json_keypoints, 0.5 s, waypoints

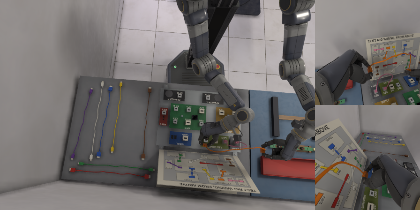R 630 -119 154, 56 -11 -82, -20 -98 0, 8, tips 15 29 124, 16 61 125, 6 44 65, -10 41 59, -21 41 53. L 667 112 260, -1 -59 -81, -100 2 0, 8, tips 15 -30 124, 16 -61 126, 7 -44 65, -10 -42 58, -22 -41 53. Base. Camera 699 -353 1206, -24 1 -97, 1 100 1
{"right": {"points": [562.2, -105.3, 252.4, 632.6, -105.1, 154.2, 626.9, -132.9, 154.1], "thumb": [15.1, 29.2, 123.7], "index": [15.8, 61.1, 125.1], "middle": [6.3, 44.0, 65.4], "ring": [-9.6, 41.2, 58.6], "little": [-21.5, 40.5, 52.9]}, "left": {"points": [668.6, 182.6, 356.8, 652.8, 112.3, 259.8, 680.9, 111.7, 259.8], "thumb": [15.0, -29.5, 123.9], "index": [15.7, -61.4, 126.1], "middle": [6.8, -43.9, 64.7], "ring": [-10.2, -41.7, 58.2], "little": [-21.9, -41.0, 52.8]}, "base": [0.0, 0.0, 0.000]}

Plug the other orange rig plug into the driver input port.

{"right": {"points": [562.3, -106.4, 252.2, 631.9, -110.0, 154.0, 627.8, -129.6, 153.9], "thumb": [15.8, 36.0, 122.2], "index": [16.6, 54.9, 123.2], "middle": [6.3, 43.9, 65.7], "ring": [-9.7, 41.2, 58.7], "little": [-21.2, 40.5, 52.8]}, "left": {"points": [668.6, 181.5, 357.0, 656.9, 111.3, 259.8, 676.9, 110.8, 259.8], "thumb": [16.2, -36.0, 123.0], "index": [16.6, -54.6, 124.3], "middle": [6.7, -44.0, 64.9], "ring": [-10.3, -42.2, 57.6], "little": [-21.1, -41.0, 52.1]}, "base": [-11.5, 4.4, 0.118]}
